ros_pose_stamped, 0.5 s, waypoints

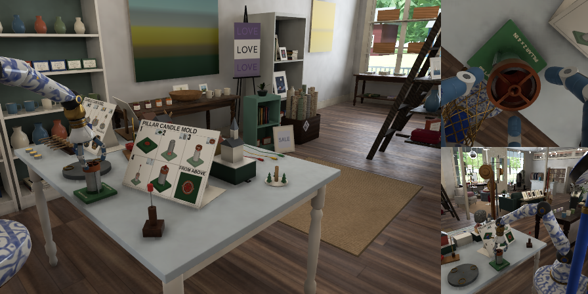R 518 183 147, 13 -2 -99, 29 -96 6, 78, tips 0 -47 146, 41 23 147, -41 23 146. Base. Camera 25 -1015 586, 68 66 -31, 69 -72 -1
pose: {position: {x: 0.5184, y: 0.1833, z: 0.1470}, orientation: {x: 0.987, y: 0.147, z: 0.065, w: 0.019}}
gripper: {position: 0.0785}
thumb: {thumb_x: 0.0000, thumb_y: -0.0474, thumb_z: 0.1461}
index: {index_x: 0.0409, index_y: 0.0235, index_z: 0.1466}
middle: {middle_x: -0.0408, middle_y: 0.0235, middle_z: 0.1464}
base: {forward: 0.0000, left: 0.0000, turn_left: 0.000}

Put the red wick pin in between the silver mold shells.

pose: {position: {x: 0.5185, y: 0.1094, z: 0.2049}, orientation: {x: 0.993, y: 0.052, z: 0.103, w: 0.016}}
gripper: {position: 0.0523}
thumb: {thumb_x: 0.0000, thumb_y: -0.0327, thumb_z: 0.1462}
index: {index_x: 0.0292, index_y: 0.0165, index_z: 0.1467}
middle: {middle_x: -0.0286, middle_y: 0.0165, middle_z: 0.1465}
base: {forward: 0.0000, left: 0.0004, turn_left: 0.000}
